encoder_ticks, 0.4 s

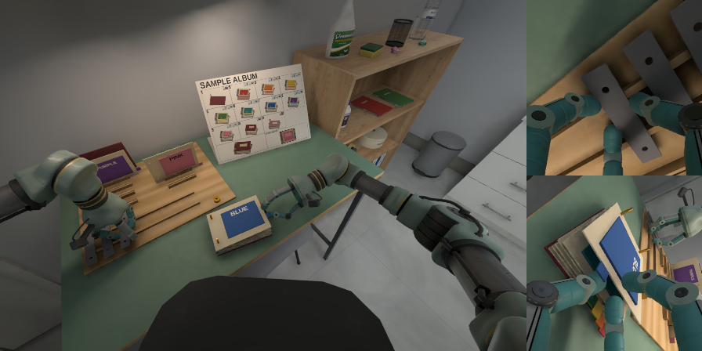R joints 57 28 -71 75 -71 84 123, 453 12 51, -41 85 -33, 68 52 51, 17, tips 0 -17 146, 14 8 147, -14 8 146. L joints 46 76 -55 119 -136 106 127, 369 407 25, 0 0 -100, -50 86 0, 29, tips 0 24 147, 18 -12 146, -18 -12 146. Torso joints 404. Base. Camera 106 6 559, 68 4 -73, 5 -100 0
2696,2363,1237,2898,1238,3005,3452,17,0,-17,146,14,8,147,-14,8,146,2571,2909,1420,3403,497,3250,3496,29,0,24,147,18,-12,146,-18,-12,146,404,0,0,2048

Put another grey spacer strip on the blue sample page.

2733,2396,1235,2862,1248,3083,3399,22,0,-19,146,17,9,147,-16,9,146,2606,2913,1424,3414,498,3298,3474,14,0,17,144,14,-8,144,-14,-8,144,404,0,0,2048
